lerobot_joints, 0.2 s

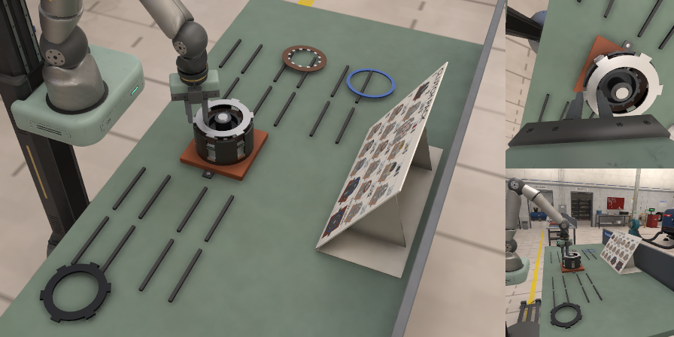R joints -11 10 -17 126 4 44 52, 418 -29 121, 0 0 -100, 87 49 0, 24. Torso joints 520. Base. Camera 1011 -1057 1178, -28 63 -73, 92 39 -1
{"j1.pos": -11.3, "j2.pos": 10.4, "j3.pos": -17.0, "j4.pos": 126.3, "j5.pos": 4.3, "j6.pos": 43.9, "j7.pos": 52.0, "grip.pos": 22, "t1.pos": 520.2, "forward.pos": 0.0, "left.pos": 0.0, "turn_left.pos": 0.0}

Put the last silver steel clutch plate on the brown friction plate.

{"j1.pos": -11.0, "j2.pos": 11.3, "j3.pos": -16.8, "j4.pos": 127.3, "j5.pos": 5.0, "j6.pos": 41.9, "j7.pos": 51.4, "grip.pos": 15, "t1.pos": 520.3, "forward.pos": 0.0, "left.pos": 0.0, "turn_left.pos": 0.0}
